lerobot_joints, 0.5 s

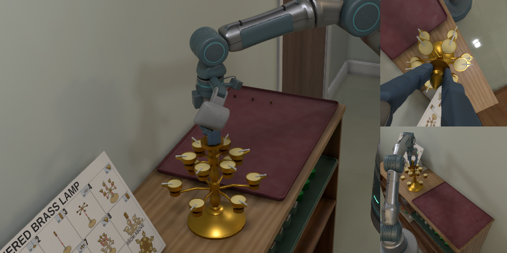R joints -23 36 63 0 80 5, 631 258 1123, 0 1 -100, -31 95 1, 25. Torso joints 165. Base. Camera 515 1593 1961, 11 -85 -51, -99 -9 -6
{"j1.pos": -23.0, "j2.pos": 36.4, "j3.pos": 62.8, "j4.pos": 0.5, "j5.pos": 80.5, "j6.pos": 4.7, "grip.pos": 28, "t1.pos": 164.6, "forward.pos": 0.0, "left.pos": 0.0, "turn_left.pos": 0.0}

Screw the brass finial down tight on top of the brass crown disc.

{"j1.pos": -23.0, "j2.pos": 36.6, "j3.pos": 62.5, "j4.pos": 0.5, "j5.pos": 80.6, "j6.pos": 5.7, "grip.pos": 56, "t1.pos": 164.6, "forward.pos": 0.1, "left.pos": 0.2, "turn_left.pos": 0.0}
